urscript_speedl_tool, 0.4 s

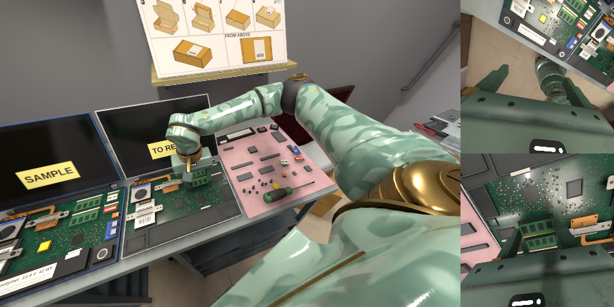R -112 440 300, 0 100 0, -94 0 -34, 67. L -415 205 9, 0 100 0, 81 0 59, 110. Base. Head -36 46. Camera 477, 0 72 69, 100 0 0

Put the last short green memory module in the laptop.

speedl(in_tool([0.001, -0.001, 0.022, 0.01, -0.02, 0.00]), a=5) # right
rq_move(123) # right
speedl(in_tool([0.000, 0.000, 0.000, 0.00, 0.00, 0.00]), a=5) # left
rq_move(0) # left
set_base([0.000, 0.000, 0.000])
set_head([0.00, 0.00])
